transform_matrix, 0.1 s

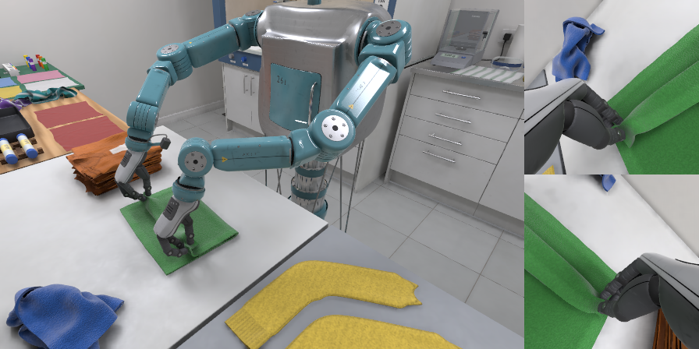R 598 -133 858, -25 2 -97, 96 -7 -25, 3, tips 15 37 125, 21 55 126, 4 55 126. L 617 114 859, -25 0 -97, -97 0 25, 6, tips 14 -34 125, 22 -54 127, 4 -57 126. Base. Camera 829 596 1364, -58 -61 -54, -72 69 0
right matrix: 0.074 0.965 -0.253 0.598 0.997 -0.070 0.024 -0.133 0.006 -0.254 -0.967 0.858; gripper: 0.003; thumb: 0.015 0.037 0.125; index: 0.021 0.055 0.126; middle: 0.004 0.055 0.126
left matrix: -0.005 -0.967 -0.254 0.617 -1.000 0.005 0.001 0.114 0.000 0.254 -0.967 0.859; gripper: 0.006; thumb: 0.014 -0.034 0.125; index: 0.022 -0.054 0.127; middle: 0.004 -0.057 0.126
base: 0.000 0.000 0.000

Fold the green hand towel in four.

right matrix: 0.068 0.979 -0.192 0.597 0.998 -0.066 0.018 -0.133 0.005 -0.193 -0.981 0.860; gripper: 0.047; thumb: 0.015 0.014 0.124; index: 0.021 0.077 0.126; middle: 0.004 0.078 0.125
left matrix: -0.005 -0.982 -0.189 0.617 -1.000 0.005 0.000 0.113 0.001 0.189 -0.982 0.860; gripper: 0.047; thumb: 0.015 -0.014 0.124; index: 0.021 -0.080 0.125; middle: 0.004 -0.076 0.125
